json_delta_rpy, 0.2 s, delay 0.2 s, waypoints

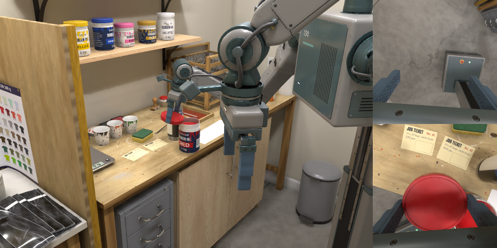R 530 -419 988, 20 -7 -98, -36 -93 0, 97. L 451 379 1210, 0 0 -100, 0 -100 0, 110. Camera 585 891 1511, -8 -92 -39, -100 8 1

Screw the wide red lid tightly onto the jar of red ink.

{"right": {"position": {"x": -73.9, "y": -43.8, "z": 10.0}, "rotation": {"roll": 3.4, "pitch": 10.0, "yaw": 4.8}, "grip": 0.79}, "left": {"position": {"x": -0.1, "y": 0.1, "z": 0.0}, "rotation": {"roll": 0.1, "pitch": -0.1, "yaw": 0.0}}}
